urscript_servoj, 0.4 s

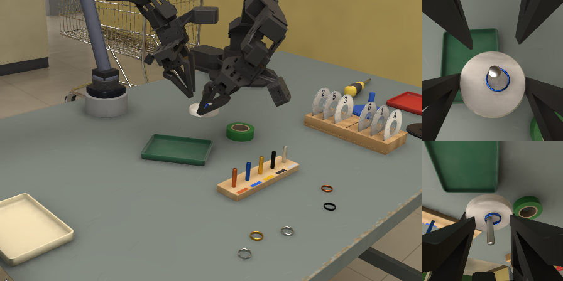R joints 72 18 90 -22 53 48, 275 -7 125, 40 25 -88, -56 83 -2, 33. L joints 50 41 60 33 88 69, 307 7 92, -49 -26 -83, -41 91 -5, 59. Camera 912 -735 454, -57 71 -41, 77 64 5
servoj([1.2568, 0.3085, 1.5667, -0.3865, 0.9221, 0.8442]) # right
rq_move(128) # right
servoj([0.8678, 0.7124, 1.0413, 0.5771, 1.5329, 1.2075]) # left
rq_move(27) # left

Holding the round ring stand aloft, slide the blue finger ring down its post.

servoj([1.2504, 0.0686, 1.7777, -0.3217, 0.9723, 0.7897]) # right
servoj([0.8694, 0.7210, 1.0368, 0.5774, 1.5255, 1.2098]) # left
rq_move(66) # left
